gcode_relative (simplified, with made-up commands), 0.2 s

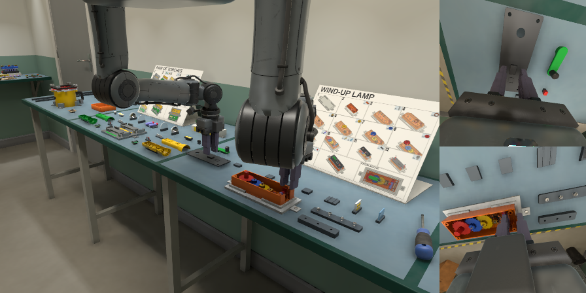R 325 -104 865, 0 0 -100, -1 -100 0, 20. L 388 270 845, 0 0 -100, 100 0 0, 28. Base. Camera -362 -514 1245, 67 66 -34, 70 -71 0

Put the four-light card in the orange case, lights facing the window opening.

T1 G91 G1 X23.6 Y-39.2 Z3.5 A0.0 B0.0 C0.0 S25.6
